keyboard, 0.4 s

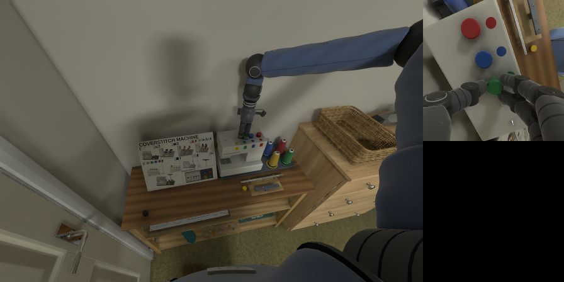R 173 594 639, -2 100 -3, -24 -3 -97, 16, tips 0 -20 176, 15 18 178, -15 18 178. Base. Camera 876, 0 71 70, 100 0 0

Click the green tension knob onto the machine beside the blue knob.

> f8 x16 thumb 0 3 -1 index 0 -2 -1 middle 0 -2 -1
